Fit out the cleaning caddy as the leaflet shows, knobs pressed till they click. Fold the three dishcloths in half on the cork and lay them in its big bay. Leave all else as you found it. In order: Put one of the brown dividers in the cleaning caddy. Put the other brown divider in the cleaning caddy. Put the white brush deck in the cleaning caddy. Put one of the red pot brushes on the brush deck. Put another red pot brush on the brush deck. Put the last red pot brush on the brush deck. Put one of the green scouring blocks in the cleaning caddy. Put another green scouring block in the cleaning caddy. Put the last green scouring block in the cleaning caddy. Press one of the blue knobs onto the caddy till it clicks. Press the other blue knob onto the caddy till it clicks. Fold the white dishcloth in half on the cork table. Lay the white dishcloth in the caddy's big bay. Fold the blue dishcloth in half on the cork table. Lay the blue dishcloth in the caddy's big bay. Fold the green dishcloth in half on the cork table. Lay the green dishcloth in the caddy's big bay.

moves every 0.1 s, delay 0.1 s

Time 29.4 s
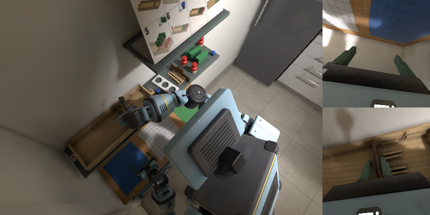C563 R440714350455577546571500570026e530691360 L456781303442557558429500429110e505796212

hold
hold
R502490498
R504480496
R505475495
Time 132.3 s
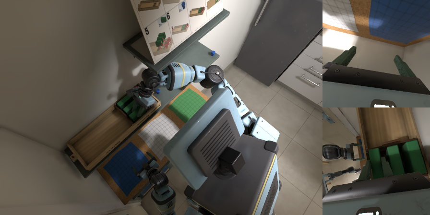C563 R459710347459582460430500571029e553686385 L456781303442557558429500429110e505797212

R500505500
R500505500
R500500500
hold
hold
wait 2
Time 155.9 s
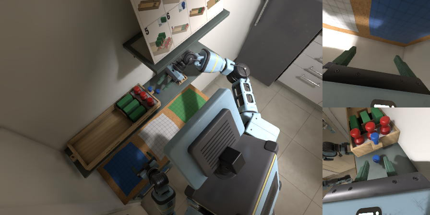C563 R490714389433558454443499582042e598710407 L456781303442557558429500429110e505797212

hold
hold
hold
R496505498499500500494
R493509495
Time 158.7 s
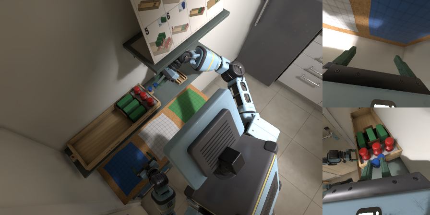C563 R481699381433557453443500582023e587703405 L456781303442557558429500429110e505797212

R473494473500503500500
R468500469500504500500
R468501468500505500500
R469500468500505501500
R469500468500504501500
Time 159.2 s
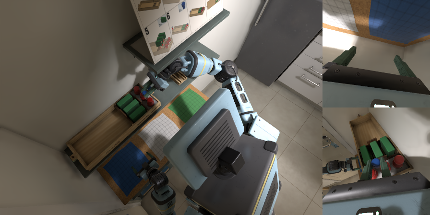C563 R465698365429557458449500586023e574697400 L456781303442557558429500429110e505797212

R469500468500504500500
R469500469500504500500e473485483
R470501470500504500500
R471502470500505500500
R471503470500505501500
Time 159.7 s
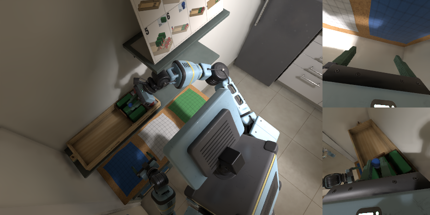C563 R449698348427557464456500590023e559690391 L456781303442557558429500429110e505797212

R471503471500504501500
R472503471500504500500
R472503470500505500500
R472503470500505501500
R473503473500504500500
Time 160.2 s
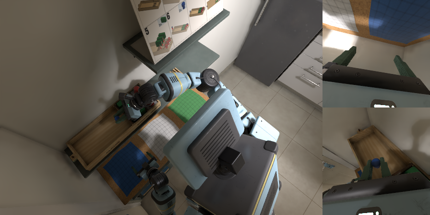C563 R434700332424557470464500593023e545687377 L456781303442557558429500429110e505797212

R483502483500502500500
hold
hold
hold
hold
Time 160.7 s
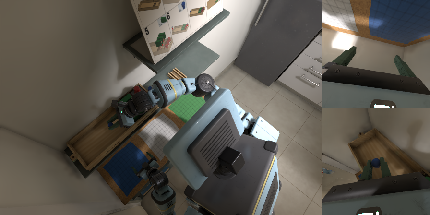C563 R429700328423557472465500594023e541686373 L456781303442557558429500429110e505797212

B501500501
B502500502
B503500504
B503500505
B504500506
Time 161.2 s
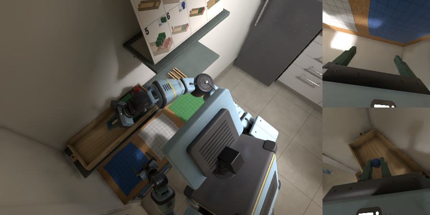C563 R428701326423557471464500593023e539686373 L455781302442557558430500429110e504797212

B506500508
B507500509
B508500510
B508500511
B509500512
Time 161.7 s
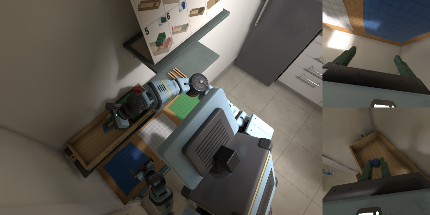C563 R422701323424557468461500592023e532686373 L450781299440557556432500426110e503797211

B509500513
B510500514
B510500514
B510500514
B511500514
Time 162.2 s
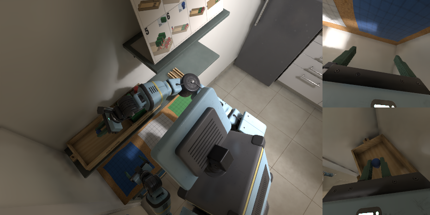C563 R415701318426557464456500590023e522686373 L444781295437557552436500423110e501797210

B511501515
B511501515
B510500514
B510500513
B510500513
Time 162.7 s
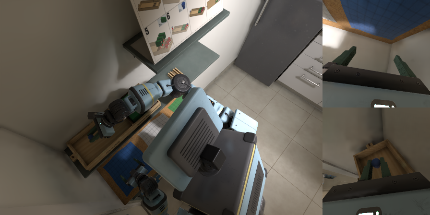C563 R407701311428557460452500588023e511686373 L437781291434557549440500420110e499797209

B509500513
B508500512
B508500510
B507500509
B506500508
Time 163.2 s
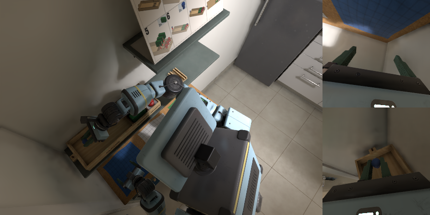C563 R402701307430557457448500585023e502686372 L433781287432557546444500417110e498797208

B505500507
B504500506
B503500505
B502500503
hold
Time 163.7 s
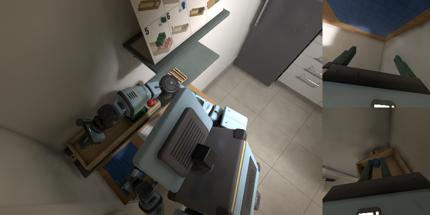C563 R399701304431557456446500584023e498686372 L430781285431557545446500416110e497797207

hold
hold
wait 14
R492503492500499500500
R483505484500498500500
R478506480500497500500
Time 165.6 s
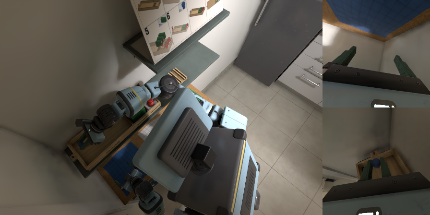C563 R397701302431557455445500584023e495688367 L430781285431557545446500416110e497797207

R480504482500498500500
R488504489500499500500
hold
hold
hold
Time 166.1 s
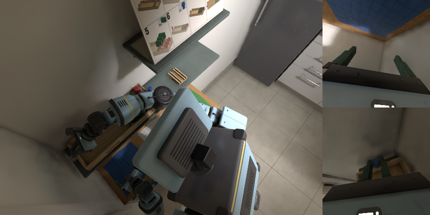C563 R390703295433557453443500582023e492690359 L430781285431557545446500416110e497797207

hold
Re503491499
Re505486498
Re505484496
Re505484495
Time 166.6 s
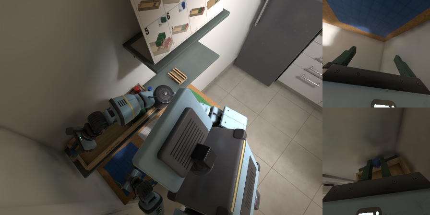C563 R390703296433557453443500582023e493686358 L430781285431557545446500416110e497797207

R500499500e505484494
Re505486494
Re504489494
hold
hold
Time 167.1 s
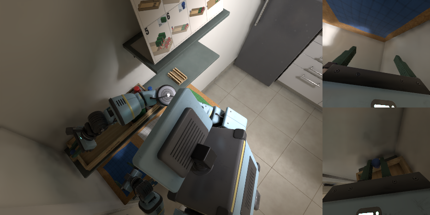C563 R390703296433557453443500582023e496679356 L430781285431557545446500416110e497797207

hold
R495502497
R490503493
R488504491
R489504492
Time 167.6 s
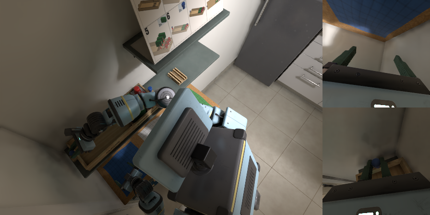C563 R387704294433557453443500582023e493682351 L430781285431557545446500416110e497797207

R493503496
hold
hold
hold
hold
R500501500
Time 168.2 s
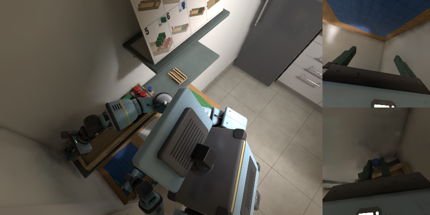C563 R385705292433557453443500582023e492684349 L430781285431557545446500416110e497797207

hold
R500502500
R500503500
R500504500
R500504500
R500503500
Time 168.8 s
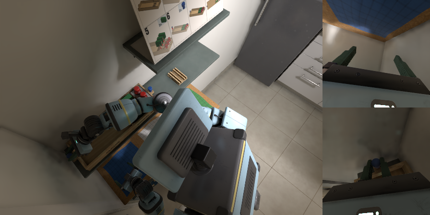C563 R385706292433557453443500582023e492684349 L430781285431557545446500416110e497797207

R500504500
R500506500
R500500500
hold
hold
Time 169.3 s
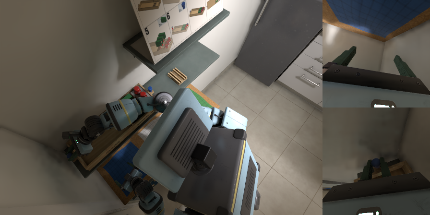C563 R385706292433557453443500582023e492684349 L430781285431557545446500416110e497797207

hold
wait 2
R500501500
R500502500
R500504500
R500505500
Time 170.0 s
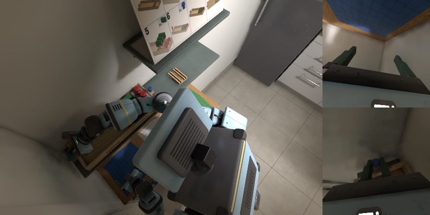C563 R385706292432557453443500582023e492684349 L430781285431557545446500416110e497797207

R500506500
hold
hold
R500501499
R500503499
R500504499
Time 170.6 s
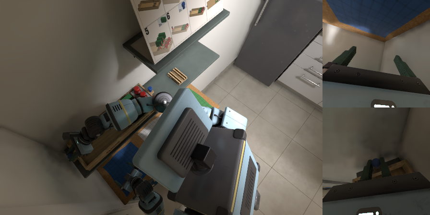C563 R385708292433557453443500582023e492685350 L430781285431557545446500416110e497797207

R500504500
R500504500
R500505500
hold
hold
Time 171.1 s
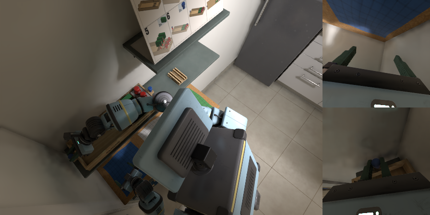C563 R385709292432557453443500582023e492685351 L430781285431557545446500416110e497797207

R499505499
hold
R499505500
hold
R500505501
hold
R501505500
R501505499
R500505499
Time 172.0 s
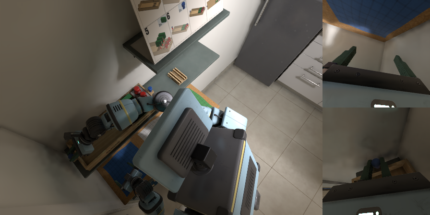C563 R385709292432556453443500582023e492685351 L430781285431557545446500416110e497797207

R500505498
hold
R499505498
R498505498
hold
R498505498
R497505499
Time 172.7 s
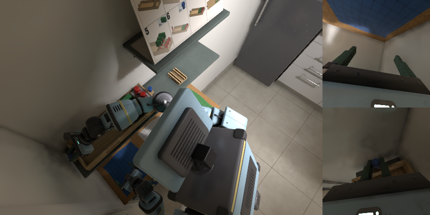C563 R385709292432557453443500582023e492685350 L431780285431557545446500416110e497797207

hold
R497505500
R498505501
hold
hold
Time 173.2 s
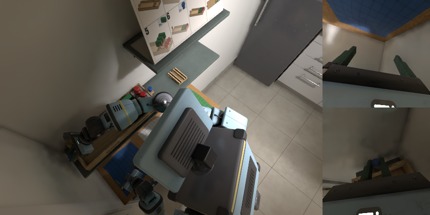C563 R385709292432557453443500582023e492685351 L430780285431557545446500416110e497797207

R499505502
R500505502
R501505501
R502505501
R502505500
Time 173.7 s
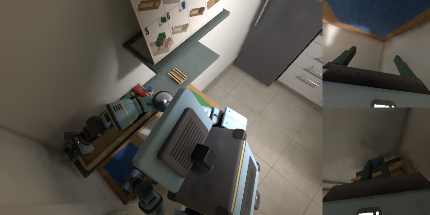C563 R385709293432556453443500582023e492685351 L430781285431557545446500416110e497797207

R502505500
R503505498
hold
R503505497
R502505496
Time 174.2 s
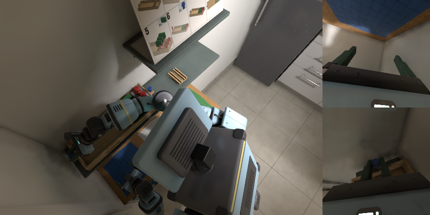C563 R385709292432556453444500583023e492684351 L430781285431557545446500416110e497797207

R502505495
hold
R501505494
R500505494
R500505493
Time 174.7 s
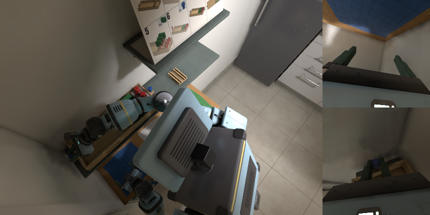C563 R385709292432557454444500583023e492685350 L430781286431557545446500416110e497797208

R499505493
R497505493
hold
R497506495
R499506496
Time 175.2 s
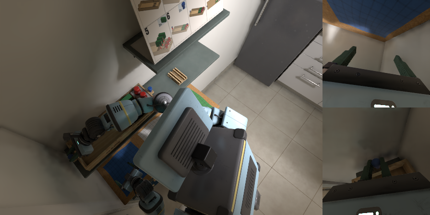C563 R385709292432557454444500583023e492685349 L431780285431557545446500416110e497797207

R499506498500500499500
R500506499500501499500
hold
R501505500
R501505500501500499500
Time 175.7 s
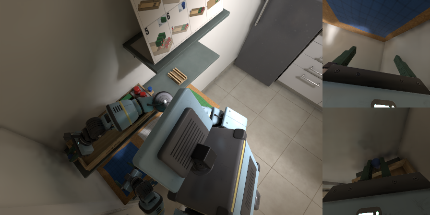C563 R385709292431556454445500583023e492684351 L430781285431557545446500416110e497797207

R500506501
R502506504
R503505505
hold
R501505502
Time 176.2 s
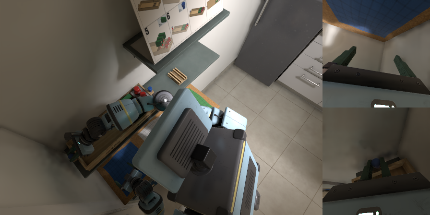C563 R385709292431556454444500583023e492684352 L430781285431557545446500416110e497797207

R500505501
R500505501
hold
R499505501
R497505500
R497505501
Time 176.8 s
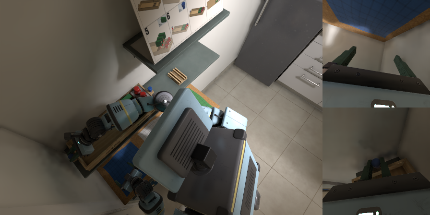C563 R385709292431557454445500583023e492685350 L430781285431557545446500416110e497797207

R499505503
R500505504
hold
R500505504
R501505505
R502505506
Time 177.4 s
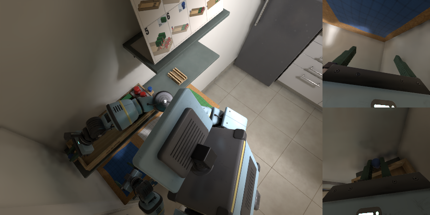C563 R385709292431556454444500583023e492684351 L430781285431557545446500416110e497797207

R504505507
hold
R502505505
R500504503
R499503501501500499500
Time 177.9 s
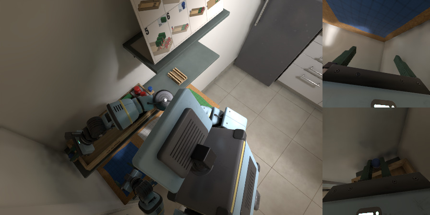C563 R386709293431556454444500583023e492684352 L430781285431557545446500416110e497797207

R499501500
R498502500
R498503499500499499500
hold
R499504499
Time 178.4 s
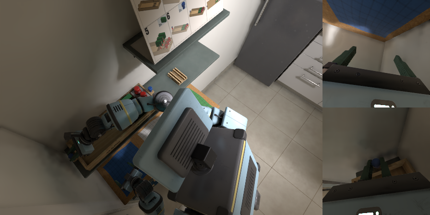C563 R385709293432557453444501583023e492685351 L430781285431557545446500416110e497797208

hold
R500504499
R501505499
R501505498
R501505497
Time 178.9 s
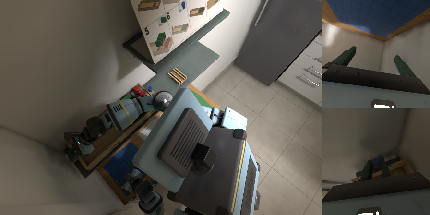C563 R386709292432556453444500583023e492685352 L430781285431557545446500416110e497797207

R501505496
R502505496
R502505494
R502505493
R502505492
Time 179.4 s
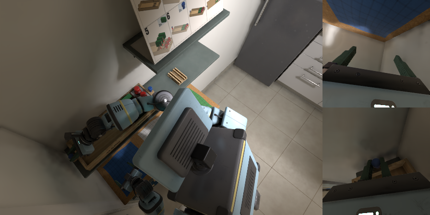C563 R386709292431556454444500583023e492684351 L430781285431557545446500416110e497797207

R501505491
R501505490
R501505489
R499505490
R498505493500499499500
